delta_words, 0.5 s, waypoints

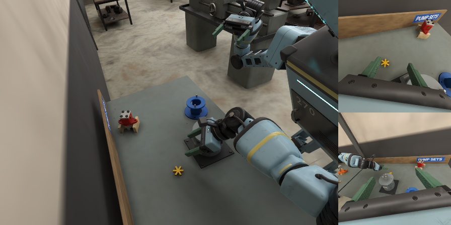R 207 317 760, -70 29 -66, -69 -1 73, 110. L 16 550 397, -73 66 14, 19 -1 98, 72. Base. Camera 715, -8 69 72, 99 11 0

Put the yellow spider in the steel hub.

R right 0 L left 38 down 100 near 33 tipaway 1 cw 21 tipleft 2 B500500500
